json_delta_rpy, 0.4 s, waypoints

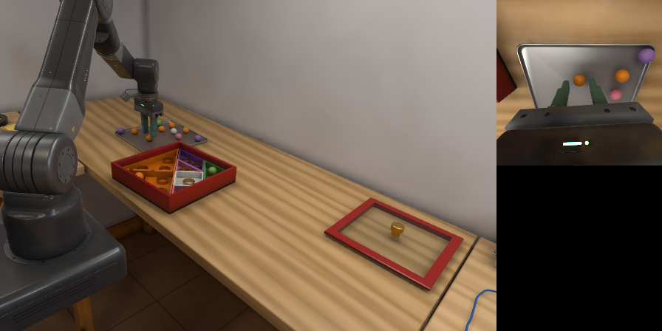R 543 379 42, 0 0 -100, -7 100 0, 38. Base. Camera -121 -704 538, 67 59 -44, 69 -72 9

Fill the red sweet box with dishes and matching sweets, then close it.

{"arm": {"position": {"x": -0.1, "y": 0.3, "z": -16.2}, "rotation": {"roll": -0.5, "pitch": 0.2, "yaw": 0.0}}, "base": {"forward": 0.0, "left": -0.1, "turn_left": 0.0}}
